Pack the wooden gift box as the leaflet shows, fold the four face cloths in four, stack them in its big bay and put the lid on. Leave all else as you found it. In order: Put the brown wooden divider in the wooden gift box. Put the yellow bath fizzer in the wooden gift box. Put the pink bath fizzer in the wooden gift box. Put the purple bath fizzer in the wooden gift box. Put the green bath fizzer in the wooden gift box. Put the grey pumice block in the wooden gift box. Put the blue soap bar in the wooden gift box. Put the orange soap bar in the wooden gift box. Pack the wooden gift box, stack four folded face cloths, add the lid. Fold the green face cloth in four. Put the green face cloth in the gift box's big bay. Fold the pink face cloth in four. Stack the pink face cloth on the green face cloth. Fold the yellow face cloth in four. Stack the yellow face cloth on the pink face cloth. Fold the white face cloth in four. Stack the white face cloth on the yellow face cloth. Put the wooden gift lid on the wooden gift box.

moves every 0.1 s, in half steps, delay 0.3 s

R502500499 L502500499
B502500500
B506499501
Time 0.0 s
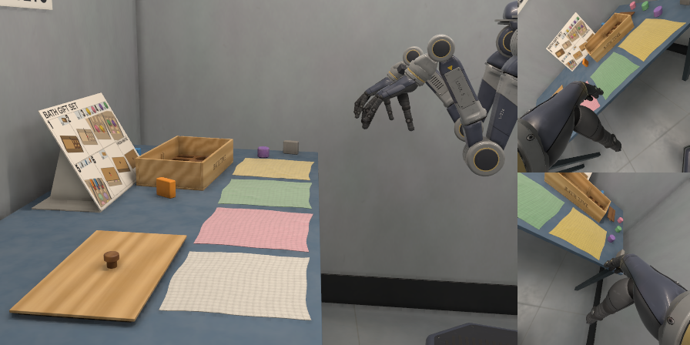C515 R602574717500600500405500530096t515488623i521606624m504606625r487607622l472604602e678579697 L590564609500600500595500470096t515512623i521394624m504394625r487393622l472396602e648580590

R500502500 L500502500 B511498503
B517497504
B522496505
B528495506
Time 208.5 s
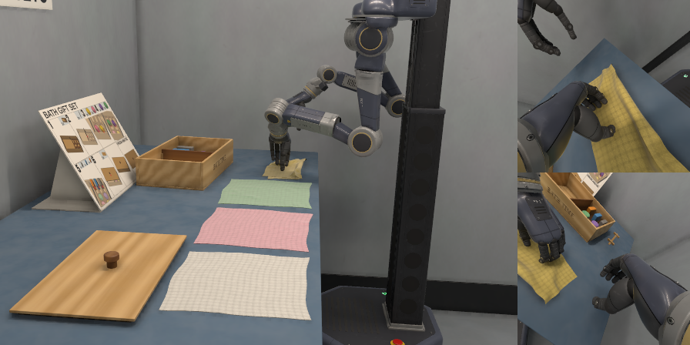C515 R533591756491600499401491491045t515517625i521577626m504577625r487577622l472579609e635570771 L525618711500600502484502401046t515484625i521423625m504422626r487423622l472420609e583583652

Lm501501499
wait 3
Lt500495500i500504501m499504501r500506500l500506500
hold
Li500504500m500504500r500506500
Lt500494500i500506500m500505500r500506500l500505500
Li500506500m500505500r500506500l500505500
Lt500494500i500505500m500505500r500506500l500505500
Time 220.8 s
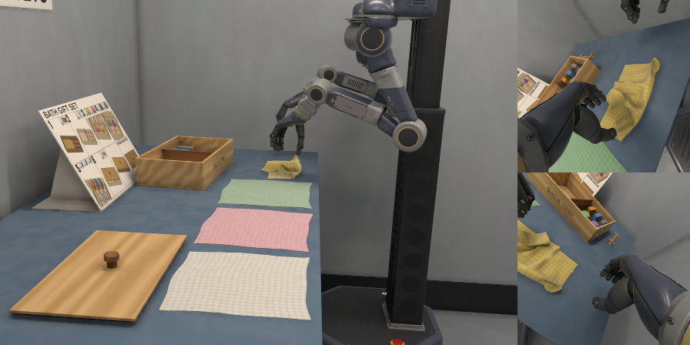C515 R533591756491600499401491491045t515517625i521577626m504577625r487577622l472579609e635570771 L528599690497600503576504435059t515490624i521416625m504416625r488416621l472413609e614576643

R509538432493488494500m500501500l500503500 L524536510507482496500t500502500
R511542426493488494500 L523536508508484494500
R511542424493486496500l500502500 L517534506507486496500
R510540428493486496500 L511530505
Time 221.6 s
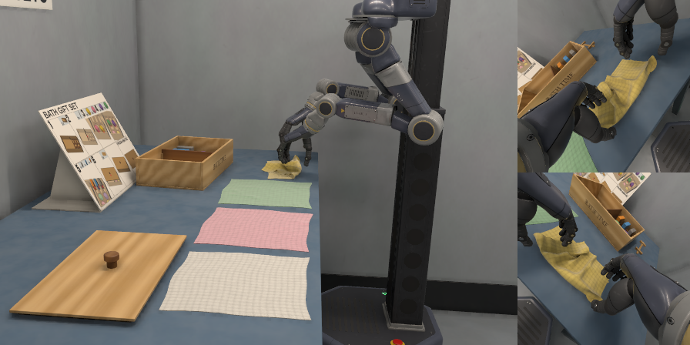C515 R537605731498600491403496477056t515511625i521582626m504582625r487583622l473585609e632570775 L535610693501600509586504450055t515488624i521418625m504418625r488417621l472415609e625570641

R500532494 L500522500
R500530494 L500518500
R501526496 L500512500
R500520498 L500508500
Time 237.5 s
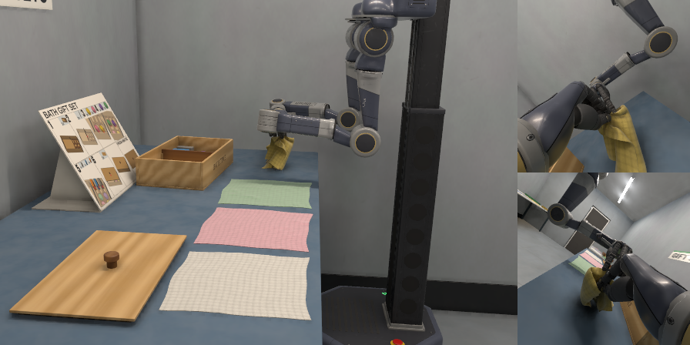C515 R524599730499574433499433426000t507551620i521546624m505565624r488551620l472554609e589583754 L523591717511574566487567427000t514461625i521449626m503451624r488453622l472451609e584583651

R505538522500504500500 L506534526500494500500
R503540519500504500500 L505536522501494502500
R502540515502504500500 L504538516502494500500
R502534509502504500500 L504532509500496500500
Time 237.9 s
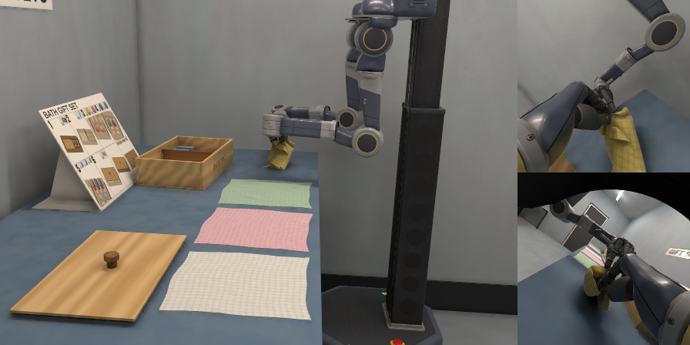C515 R525606736497574433496433426000t507551620i521546624m505565624r488551620l472554609e589583754 L524597725509575566490567426000t514461625i521449626m503451624r488453622l472451609e586583651

R503524505 L502524507
R501512502500502500500 L503514503500498500500
L502504500
R502502500
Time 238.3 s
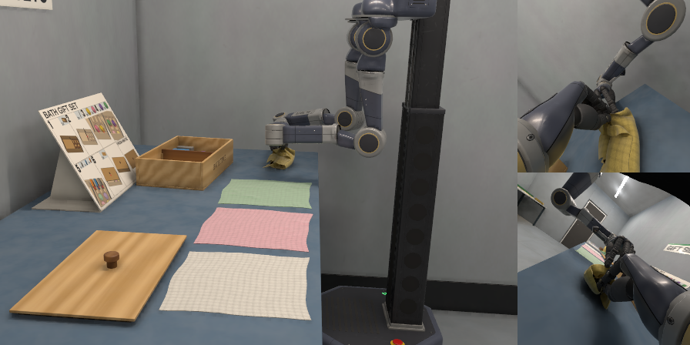C515 R525614740495574433494433426000t507551620i521546624m505565624r488551620l472554609e588583754 L525604729507574567493567426000t514461625i521449626m503451624r488453622l472451609e587583650

R502502500502500500500
hold
hold
Rt512524487
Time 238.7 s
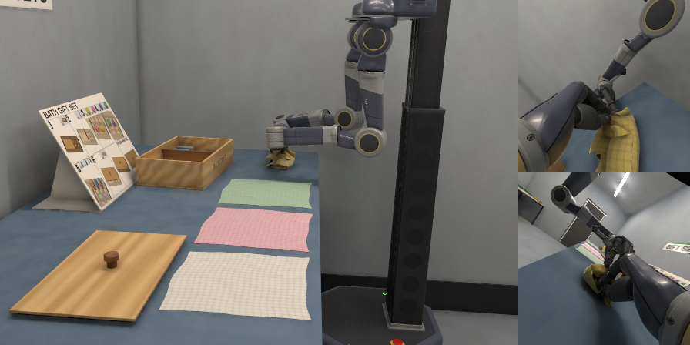C515 R525616740494574433493433426000t507551620i521546624m505565624r488551619l472554609e588583754 L525606729506574567494567426000t514461625i521449626m503451624r488453622l472451609e588583650

Rt510514493i499491495m500494499r500503501l500503500
R502500500t509494501i500507500m499497500r500509502l499507500
Rt508480504i500517502m499499501r500511502l500510500
Rt507477504i499521503r500511501
Rt509476505i499520502m500500501l501507500
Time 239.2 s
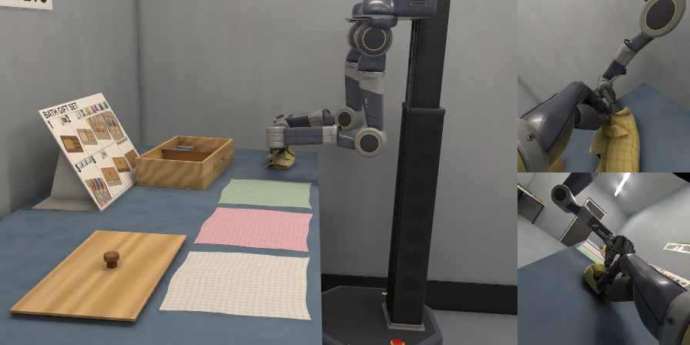C515 R525616740494575434493433426000t508551620i523543623m505565624r488552620l472555609e588583754 L525606729506574567494567426000t514461625i521449626m503451624r488453622l472451609e588583650

Rt503490501i498508500
Rt500499500i499501500
hold
R500500500
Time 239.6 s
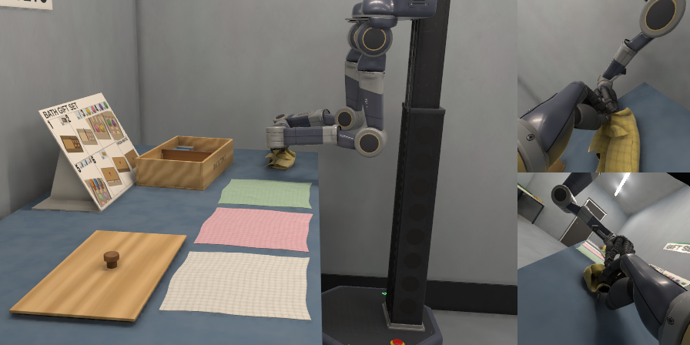C515 R525616740494574434493433426021t516529624i522566625m504564625r488564621l473565609e588583754 L525606729506574567494567426000t514461625i521449626m503451624r488453622l472451609e588583650

Rt499500501i500499500
R502498500
R502498500t500501500
R502498500
hold
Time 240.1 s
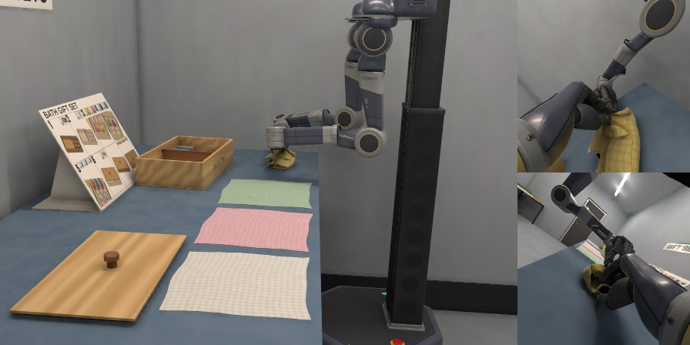C515 R525615740494575434493433426021t515529625i521565625m504564625r488565621l473567609e588583754 L525606729506574567494567426000t514461625i521449626m503451624r488453622l472451609e588583650

R502498500
R501498502t500496500i500504500m500504500r500504500l500504500
R501494511t500495500i500505500m500505500r500505500l500505500e503500513
R502490517e507502522
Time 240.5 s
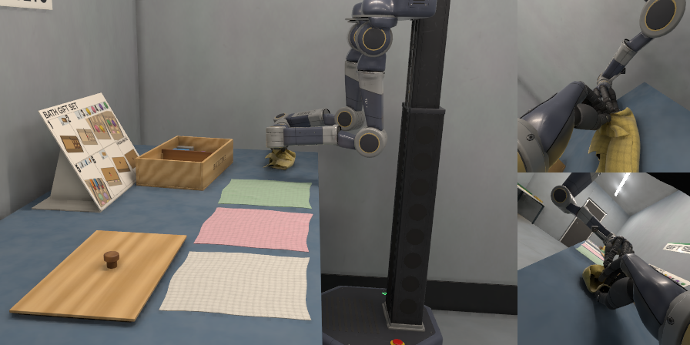C515 R525615741494575434493433426020t515530624i521564625m504564625r488565621l473567609e588583754 L525606729506574567494567426000t514461625i521449626m503451624r488453622l472451609e588583650

R503488521e508502525
R504486524t500497500i500502500m500503500r500502500l500502500e507500529
R504484526500502500500t500494500i500505500m500506500r500505500l500505500e508498525
R506484524502504499500m500505500e512498519
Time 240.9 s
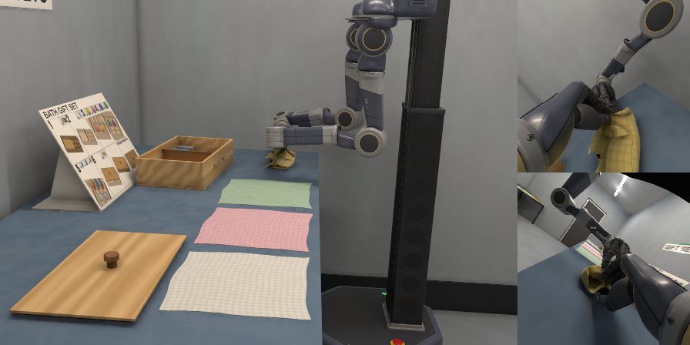C515 R526613743494575434493433426029t515525624i521569625m504569625r488570622l473571609e588583757 L525606729506574567494567426000t514461625i521449626m503451624r488453622l472451609e588583650

R507480522507512496500
R507476520512520493500
R508476517517524492500
R508476517517526492500
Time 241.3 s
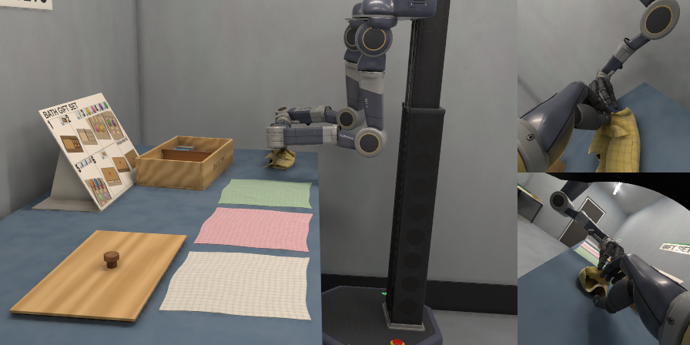C515 R526609749493576435491435425039t515520624i521574625m504574625r488574622l473576609e590583762 L525606729506574567494567426000t514461625i521449626m503451624r488453622l472451609e588583650

R506476518517528492500
R506476518517528492500
R508476517517526492500
R508476517518526492500
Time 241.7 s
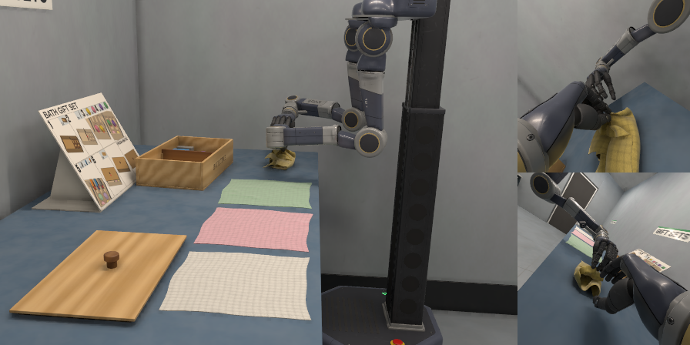C515 R527604754486583447472445421040t515519624i521574625m504574626r488575622l473576609e595583757 L525606729506574567494567426000t514461625i521449626m503451624r488453622l472451609e588583650

R506474516518526492500
R506474518516526494500
R506476518516528494500
R504478516517526492500
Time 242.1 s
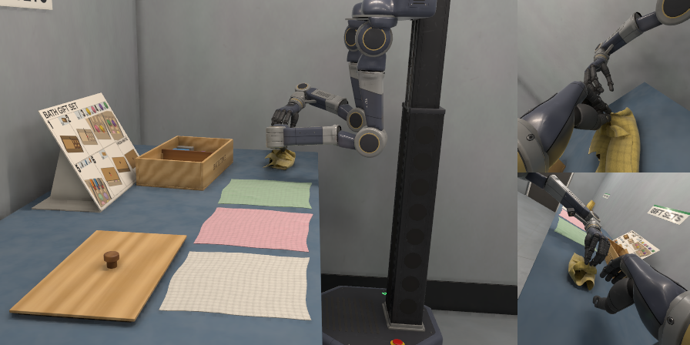C515 R528598758482591462453458422040t515519624i521574625m504574626r488575622l473576609e599583751 L525606729506574567494567426000t514461625i521449626m503451624r488453622l472451609e588583650

R505480512514522493500
R504486509509516496500
R503494505505508497500
hold
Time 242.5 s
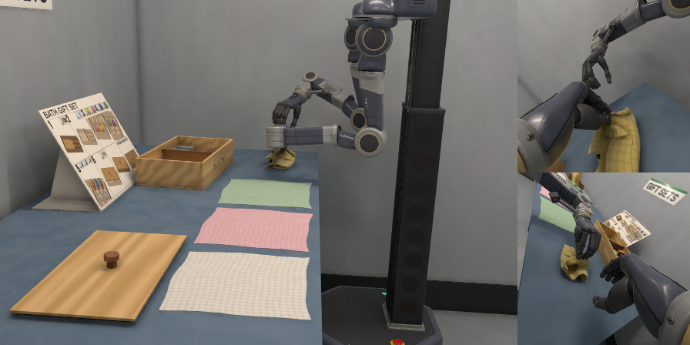C515 R529593763481596477436471429040t515519624i521574625m504574626r488575622l473576609e602582747 L525606729506574567494567426000t514461625i521449626m503451624r488453622l472451609e588583650

hold
hold
hold
L501502504498500501500
L501506511493500502500
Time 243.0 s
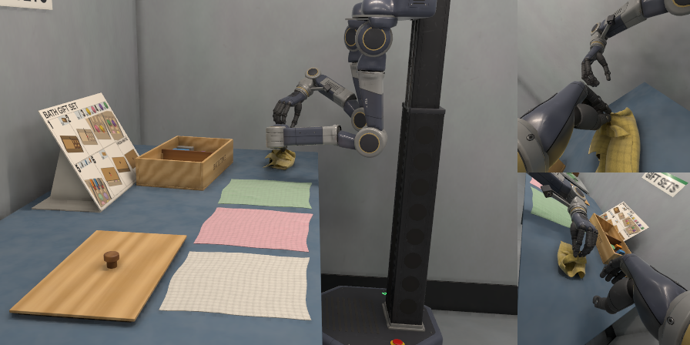C515 R530591764482597482431474432040t515519624i521574625m504574626r488575622l473576609e603582746 L525606729506574567494567426000t514461625i521449626m503451624r488453622l472451609e588583650

L501508519489500501500
L500508523487500501500
L500510523485500500500
L500512523485500502500
L501512521485500502500
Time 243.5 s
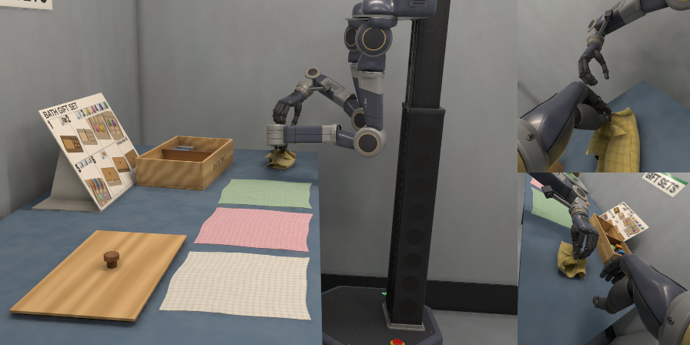C515 R530591764482597481432474432040t515519624i521574625m504574626r488575622l473576609e603582746 L525607731505578563493563423000t514461625i521449626m503451624r488453622l472451609e587583650

L501514519485500502500
L500516516485500502500
L500516515485500502500
L501514511487498501500
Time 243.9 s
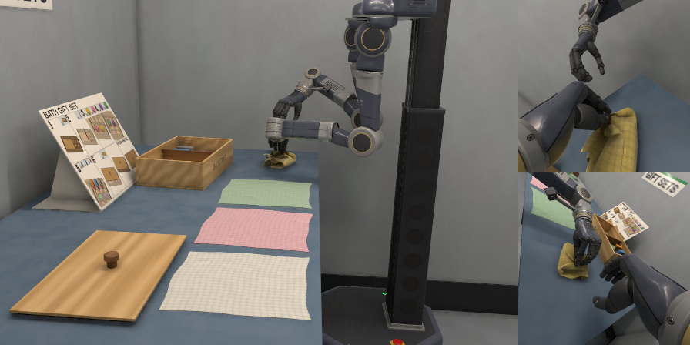C515 R530591764482597481432474432040t515519624i521574625m504574626r488575622l473576609e603582746 L525609736505584554492554416000t514461625i521449626m503451624r488453622l472451609e583583651

L500510506491498502500
L501506502496500501500
hold
hold
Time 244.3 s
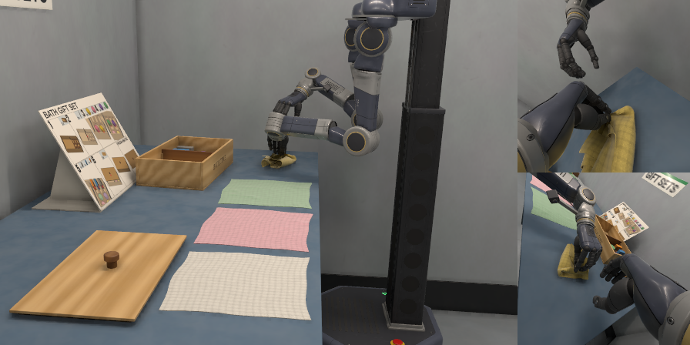C515 R530591764482597481432474432040t515519624i521574625m504574626r488575622l473576609e603582746 L524613739504590544492544411000t514461625i521449626m503451624r488453622l472451609e580583651

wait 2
Lt505466483i498520490m501504497r499498500l500498500
Lt503483492i499505497m501496499r499492500l499494500
Lt501503498i500492499m500487501r500485500l499482501
Lt501512500i500486501m500486502r500482501l500486500
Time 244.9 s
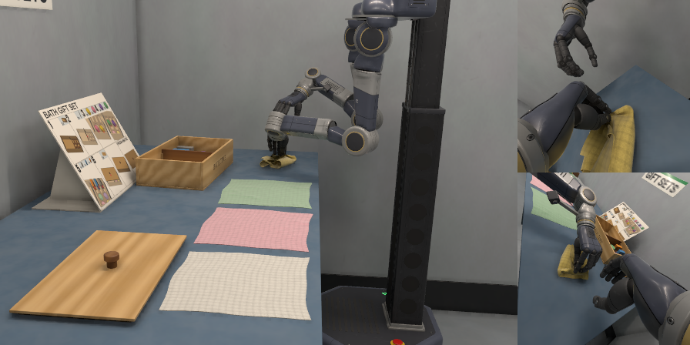C515 R530591764482597481432474432040t515519624i521574625m504574626r488575622l473576609e603582746 L524613739504591542492542410000t514461625i521449626m503451624r488453622l472451609e580583652

Lt501515501i500487499m500487502r501489500
Lt500511501m500494501r500495500l501495499
Lt500504500i500498499m500499500
hold
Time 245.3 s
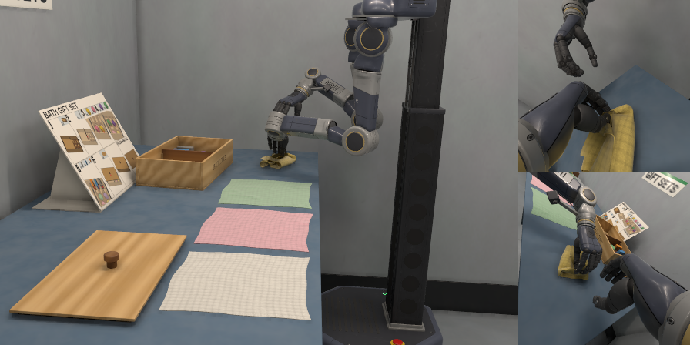C515 R530591764482597481432474432040t515519624i521574625m504574626r488575622l473576609e603582746 L524613739504591542492542410006t515462623i521442625m504439625r487439622l472437610e580583652

Lt500499500
Li500501500
hold
hold
L502496500498500500500t500509500i500491500m500491500r500491500l500491500
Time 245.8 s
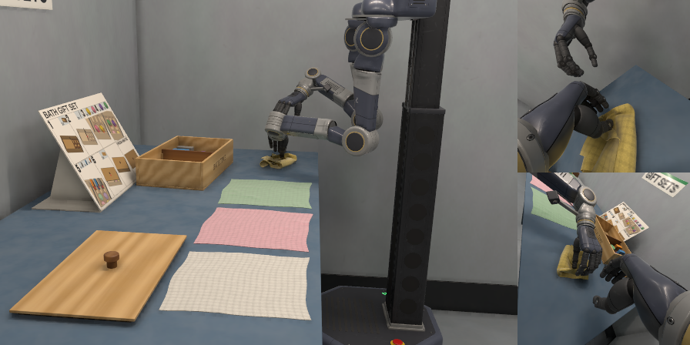C515 R530591764482597481432474432040t515519624i521574625m504574626r488575622l473576609e603582746 L524613739504591542492542410022t515472624i521434625m504434625r487434622l473432609e580583652

L500488500
L500482500496500501500
L500478500494500500500
L500476500494498500500
L500476494494494500500
